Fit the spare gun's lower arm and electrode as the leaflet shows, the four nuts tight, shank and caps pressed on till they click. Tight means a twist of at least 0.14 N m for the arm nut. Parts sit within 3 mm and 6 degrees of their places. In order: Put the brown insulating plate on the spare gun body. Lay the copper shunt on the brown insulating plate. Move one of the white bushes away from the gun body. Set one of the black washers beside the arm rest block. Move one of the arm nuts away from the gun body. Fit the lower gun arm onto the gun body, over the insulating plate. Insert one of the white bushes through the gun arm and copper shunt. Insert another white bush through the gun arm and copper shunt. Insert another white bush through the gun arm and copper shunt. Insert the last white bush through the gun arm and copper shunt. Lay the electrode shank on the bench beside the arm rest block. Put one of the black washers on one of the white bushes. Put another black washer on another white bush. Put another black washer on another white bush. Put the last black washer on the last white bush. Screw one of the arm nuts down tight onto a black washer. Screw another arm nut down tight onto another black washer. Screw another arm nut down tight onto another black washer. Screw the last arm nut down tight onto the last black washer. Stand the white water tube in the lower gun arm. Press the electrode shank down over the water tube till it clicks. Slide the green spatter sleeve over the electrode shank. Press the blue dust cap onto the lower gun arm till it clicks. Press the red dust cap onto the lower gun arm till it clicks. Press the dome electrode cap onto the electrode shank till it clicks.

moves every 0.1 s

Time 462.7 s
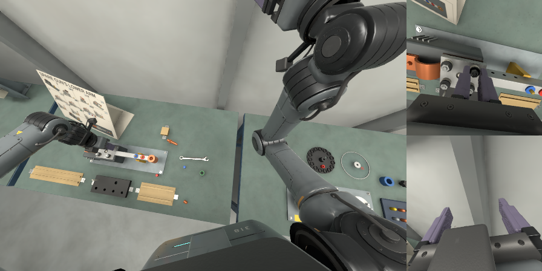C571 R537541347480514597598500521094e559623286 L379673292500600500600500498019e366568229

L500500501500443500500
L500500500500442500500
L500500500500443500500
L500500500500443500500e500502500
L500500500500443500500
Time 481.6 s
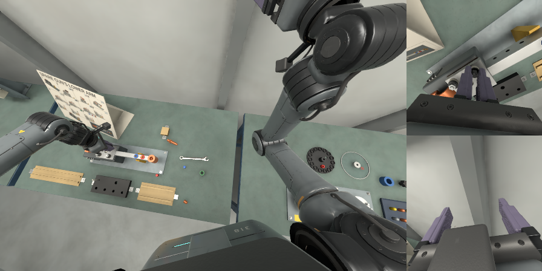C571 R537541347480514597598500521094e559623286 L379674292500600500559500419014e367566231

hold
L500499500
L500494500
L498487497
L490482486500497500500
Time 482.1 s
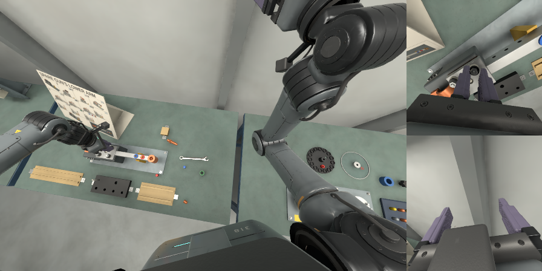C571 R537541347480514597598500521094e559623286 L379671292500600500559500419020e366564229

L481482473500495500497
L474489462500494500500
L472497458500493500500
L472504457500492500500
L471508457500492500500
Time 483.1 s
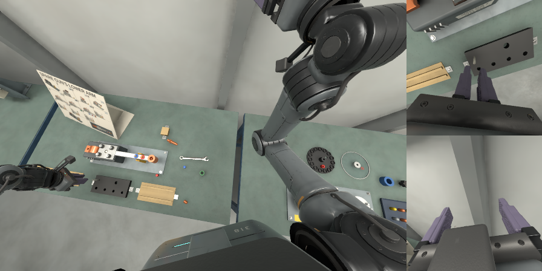C571 R537541347480514597598500521094e559623286 L351678252500600500577500436017e360570190

L494520492500498500500
L498511499
hold
hold
hold
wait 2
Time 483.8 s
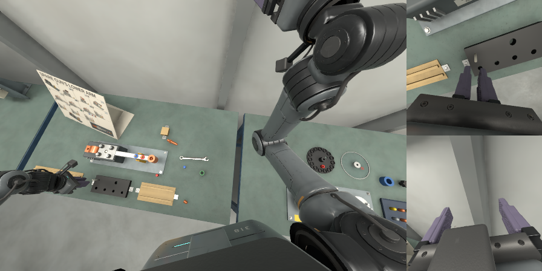C571 R537541347480514597598500521094e559623286 L349683250500600500578500437017e360570191

L501499501
hold
hold
hold
L504506504
L507513507501501500500
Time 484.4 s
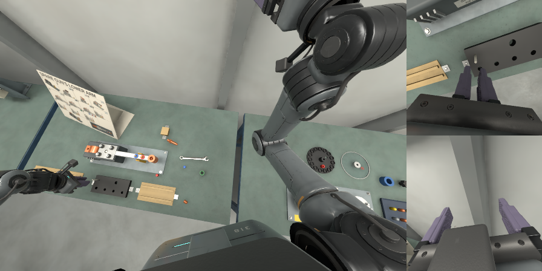C571 R537541347480514597598500521094e559623286 L350684251500600500578500437017e360570193

L506521506e501508513
L503526503e500510515
L501522501e501508511
L500513501e500505508
L499506500500500501500
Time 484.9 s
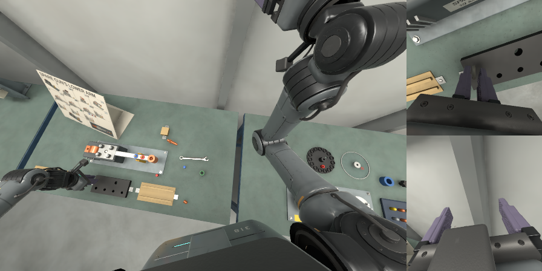C571 R537541347480514597598500521094e559623286 L352695253500600500577500437017e360574199

hold
L500500500
L500500500500500500483
hold
hold
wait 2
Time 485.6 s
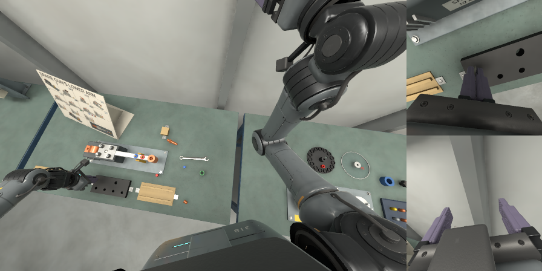C571 R537541347480514597598500521094e559623286 L352695253499600500577501437005e360574200

hold
hold
hold
L500496500
L500492500
L500483500
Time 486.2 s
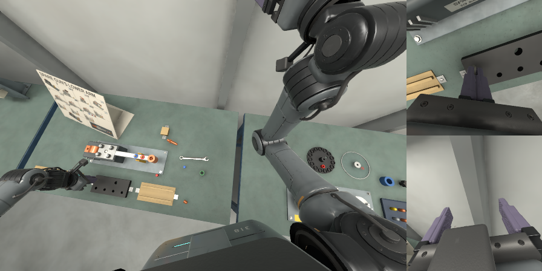C571 R537541347480514597598500521094e559623286 L352692253499600500577501437005e360573198

L500475500
L500469499
L500468500
L500475500
L500484500
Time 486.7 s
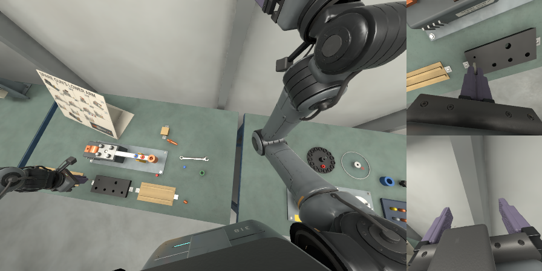C571 R537541347480514597598500521094e559623286 L352677253499600500577501437005e360570190

L501493500
L501498500
L500500500
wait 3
B498498500
B494491502
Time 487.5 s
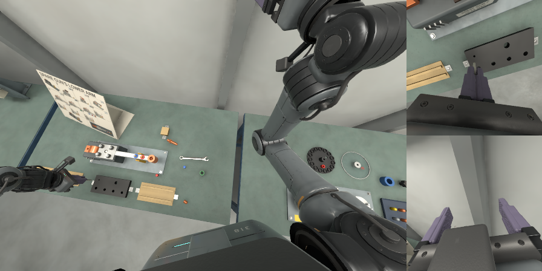C571 R537541347480514597598500521094e559623286 L352676253499600500577501437005e360570189

B488481504
B481471506
B476462507
B471455509
B468450510
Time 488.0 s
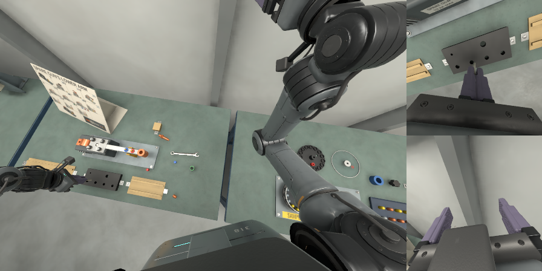C571 R537541347480514597598500520094e559623286 L352676253499600500577501437005e360570189

B466447511
B466446511
B466447511
B468450510
B470454509
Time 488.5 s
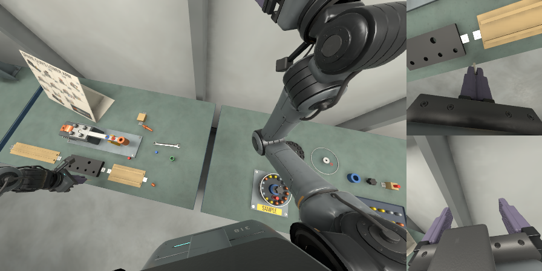C572 R537541347480514597598500521094e559623286 L352676252499600500577501437005e360570189

B474460508
B480468507
B486477505
B492487502
hold
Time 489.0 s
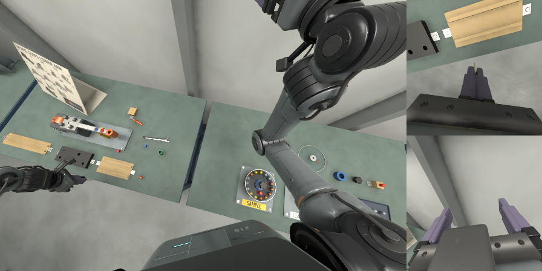C572 R537541347480514597598500521094e559623286 L352677252499600500577501437005e360570189

hold
hold
hold
hold
hold
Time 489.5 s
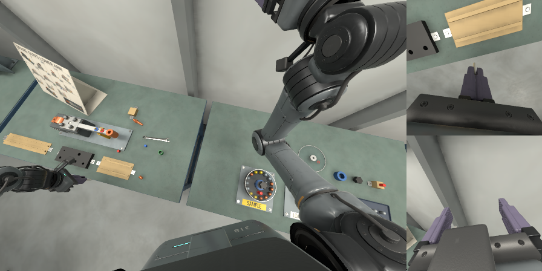C571 R537541347480514597598500521094e559623286 L352676253499600500577501437005e360570189

hold
L501494502
L502488506
L506483520500501500500
L511481533
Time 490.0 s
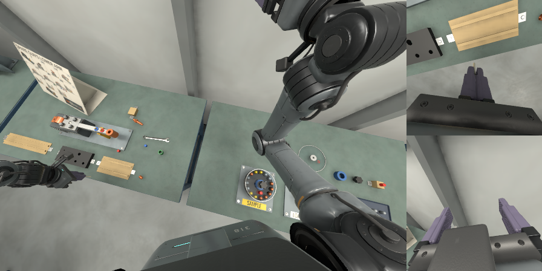C572 R537541347480514597598500521094e559623286 L354671259499600500577501436005e360569191

L514480543500502500500
L515482546
L516484547499502500500
L516485547
Re500500500 L516486547500502500500e509493545
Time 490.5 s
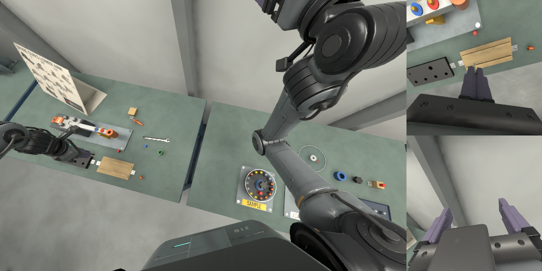C571 R537541347480514597598500520094e559623286 L363661284500600500575500434005e361568213

L516488548e511492545
L516489548500502500500e516490547
L516491547500502500500e520490547
L514493546e520493543
L513498540500501501500
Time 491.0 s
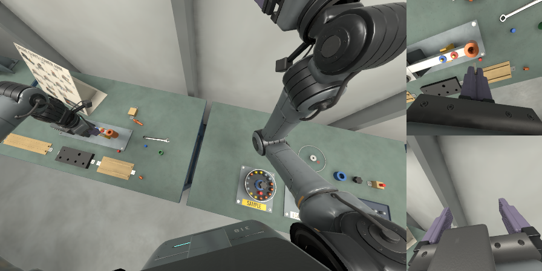C571 R537541347480514597598500520094e559623286 L371657309500600499573500431005e371564238

L509505525
L504509510501501500500
L500506501
hold
hold
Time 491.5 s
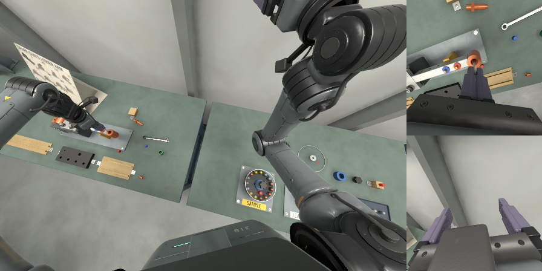C571 R537541347480514597598500521094e559623285 L373659314499600500572501431005e375565245

hold
L500501500
L500503500
L500504500500500499500
L500505500
L499505500
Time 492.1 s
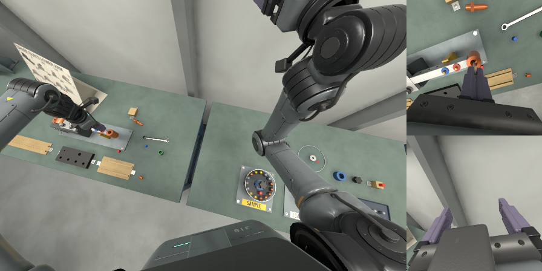C571 R537541347480514597598500521094e559623285 L373661314500600500572500431005e375566245

L500505500
L500505500
L500505500
L500505500
L500505500
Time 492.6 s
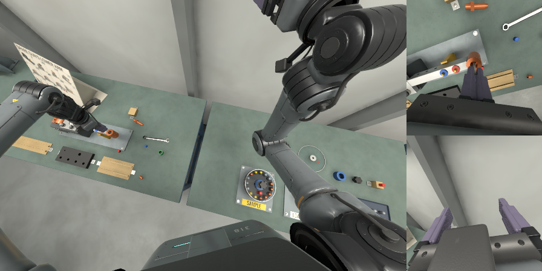C571 R537541347480514597598500521094e559623285 L373664314500600500572500431005e375567246

L500505500
L500505500
L500505500
L500505500
L500505500
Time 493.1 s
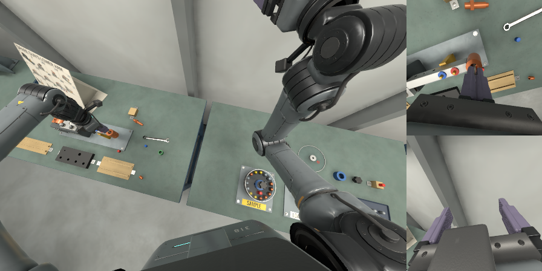C571 R537541347480514597598500521094e559623285 L373667314500600500572500431005e376569246

L500505500
L500505500
L500505500
L500504500
hold
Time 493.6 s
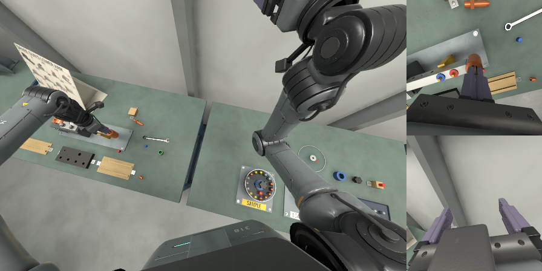C571 R537541347480514597598500521094e559623285 L373669314500600500572500431005e376570247

hold
L500501500500500500510
L500501500500500500508
hold
hold
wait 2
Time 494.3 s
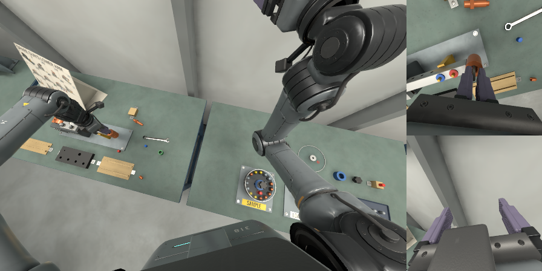C571 R537541347480514597598500521094e559623285 L373669314500600500572500431013e376570247

L500496500
L500490500
L503482503501495499500
L509474506503487498500
L515480512507476496514
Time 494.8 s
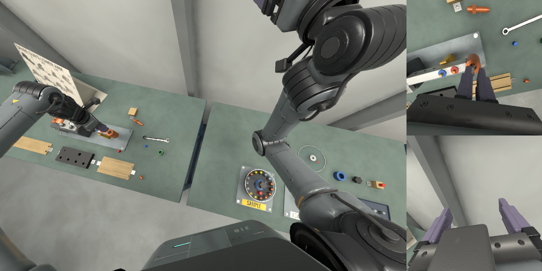C571 R537541347480514597598500521094e559623285 L375662315502600502578500438013e374567245

L522498518511465494500
L526514520513458495500
L527521522515456497500
L525526523516455499500
L523530522516455502500e509521511
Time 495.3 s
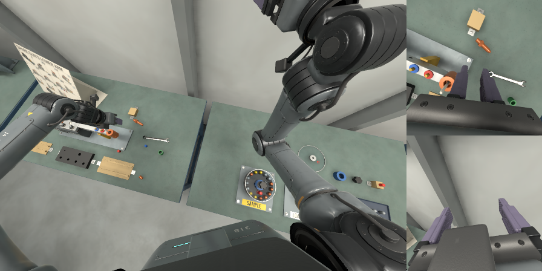C571 R537541347480514597598500521094e559623285 L387668326496596528600501510027e372576240

L523534521515455505500e519526523
L522537520514455507500e531534533
L520540517512458508500e544537540
L518541514510464509500
L513536509507474508500
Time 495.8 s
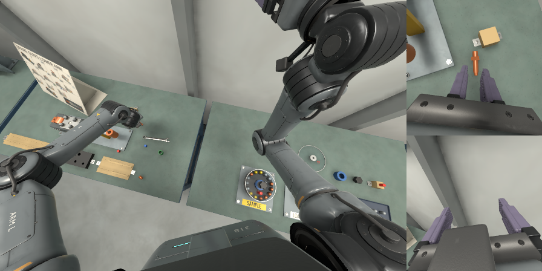C571 R537541347480514597598500520094e559623286 L398688336459585533562500578027e391593257

L508528504503485506500
L502517501501493503500
hold
hold
hold
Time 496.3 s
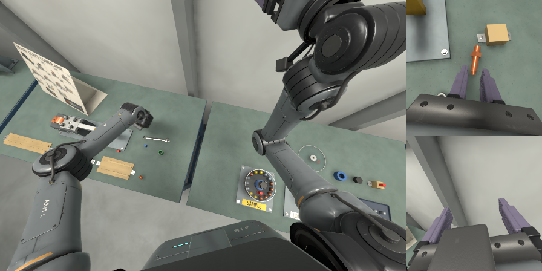C571 R537541347480514597598500521094e559623286 L400696337450582529550500586027e401600262

hold
L499504505500494500500
L498509509500488500500
L495516510500488500500
L489521509500491501500
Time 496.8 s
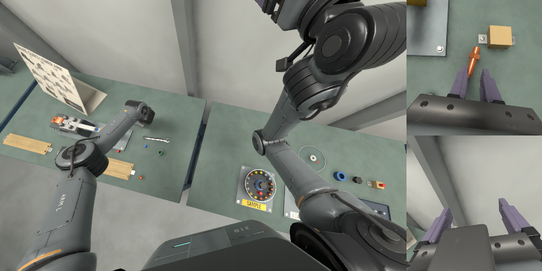C571 R537541347480514597598500521094e559623286 L398701341447582521537500593027e410603265

L488518506500495501500
L492512503
L496506501
hold
hold
L499501501500500500474
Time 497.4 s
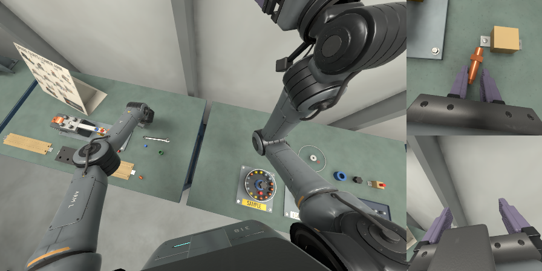C571 R537541347480514597598500521094e559623286 L396706342446582520535500594026e418606267

hold
hold
hold
L499501500
hold
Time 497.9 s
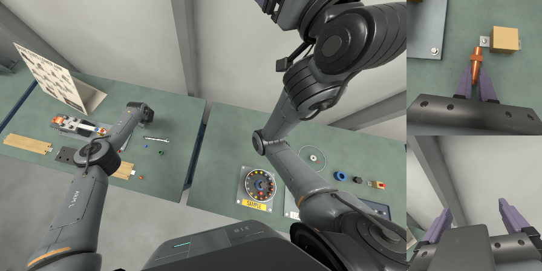C571 R537541347480514597598500521094e559623286 L396706342446582520534500594015e419606267

hold
hold
L499494499
L499485499
L498469498499497497500
L497456495498494494500
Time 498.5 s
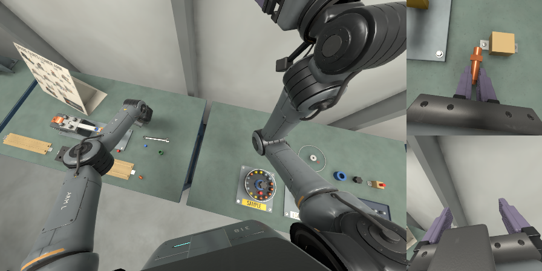C571 R537541347480514597598500521094e559623286 L396699342447583518533500594015e413603267

L494450491497488489500
L493451486496483484500
L492454483496479479500
L492459481498476476500e476471496
L491465481500475475500e470467490
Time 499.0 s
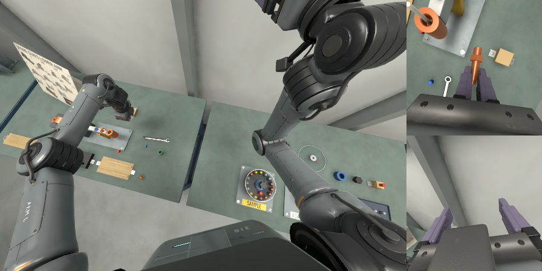C571 R537541347480514597598500521094e559623286 L392674334473596501501499600015e399589264

L491468482502475475500e466470483
L492472483504475475500e462476471
L491474484507475476500e458482462
L491477485509475476500e458490452
L491478486512475477500
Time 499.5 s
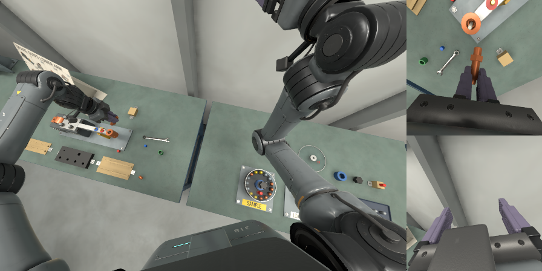C571 R537540347480514597598500521094e559622286 L387659325517598509455499589015e377577248

L490480487514475479500
L488481488516475480500
L487483489518476481500
L485484490519476483500
L484486490521475486500
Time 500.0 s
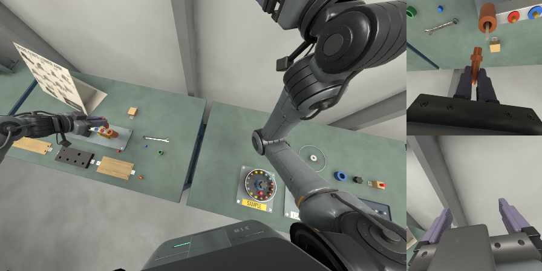C571 R537540347479514597598500521094e559622286 L380649319536579550419500559015e362580211

L484489489522476488500
L485495489522478490500
L486501490520480492500
L491507494513487495500
L496510497
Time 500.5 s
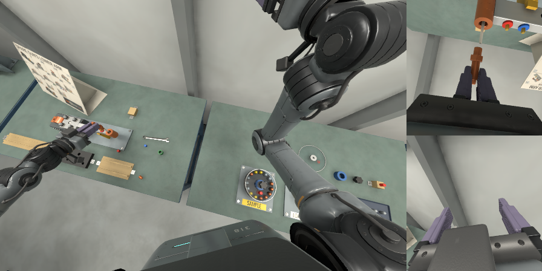C572 R537540347480514597598500521094e559622286 L373649314522551583403500525015e360575190

L498507500502499500500
hold
hold
hold
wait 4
L499499500
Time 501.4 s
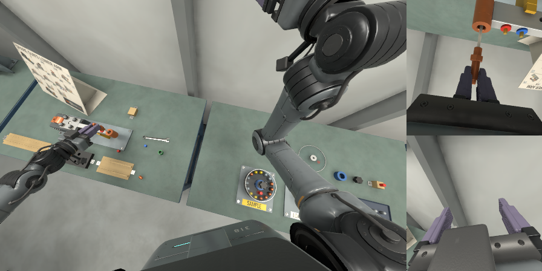C571 R537540347480514597598500521094e559622286 L373650314521550584403499525015e360576190

hold
hold
hold
L500500500501500499500
L500499499503500499500
L500500498503500499500
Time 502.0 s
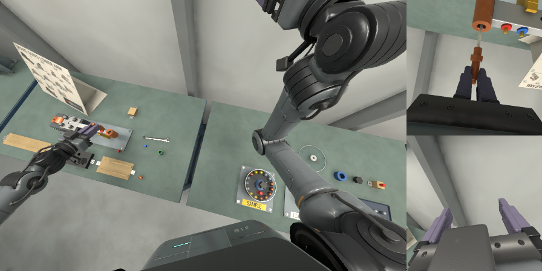C571 R537540347480514597598500521094e559622286 L372650314521547585403500525015e360576190

L500503499
L500505500
L500505500
L500505500
L500505500
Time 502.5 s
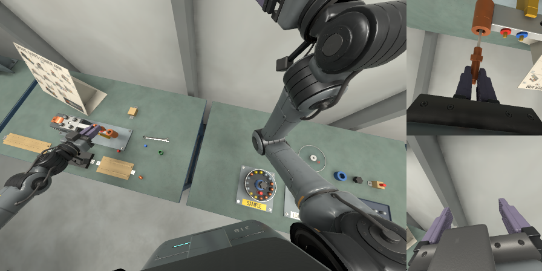C571 R537540347480514597598500521094e559622286 L372653313522547586403500524015e361577190

L500505500
L500505500
L500505500
L500505500
L500505500
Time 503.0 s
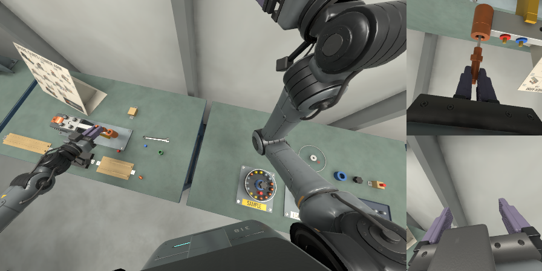C571 R537540347480514597598500521094e559622286 L372656314522547586403500525015e361579191

L500505500
L500505500
L500505500
L500505500
L500505500
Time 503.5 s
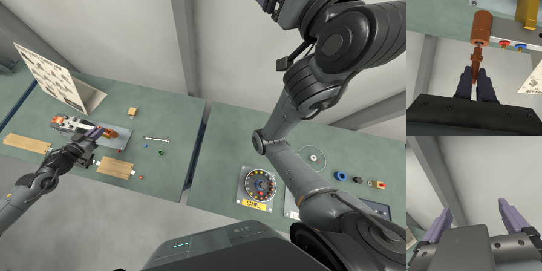C571 R537540347480514597598500521094e559622286 L372659313522547586403500525015e361580192

L500505500
L500505500
L500505500
L500505500
L500505500
